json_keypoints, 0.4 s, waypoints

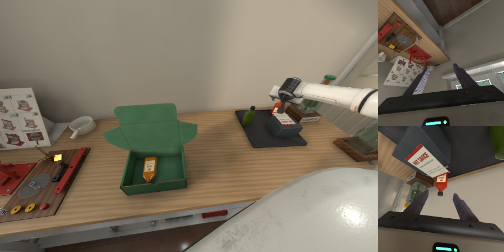R 449 -797 158, 30 -73 -61, 93 37 0, 80. L 347 522 349, 50 50 -71, -71 71 0, 80. Base. Head -27 43. Camera 144 -38 547, 65 -33 -69, -46 -89 0
{"right": {"points": [413.8, -709.1, 231.8, 403.1, -815.6, 158.1, 495.8, -778.4, 158.5]}, "left": {"points": [286.5, 462.7, 434.5, 311.3, 557.8, 349.4, 381.8, 486.9, 349.5]}, "base": [0.0, 0.0, 0.000], "head": [-0.477, 0.755]}

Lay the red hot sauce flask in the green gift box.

{"right": {"points": [438.9, -768.3, 157.5, 429.6, -876.0, 85.3, 521.8, -837.5, 85.1]}, "left": {"points": [286.4, 462.9, 434.3, 311.1, 558.0, 349.2, 381.7, 487.1, 349.3]}}
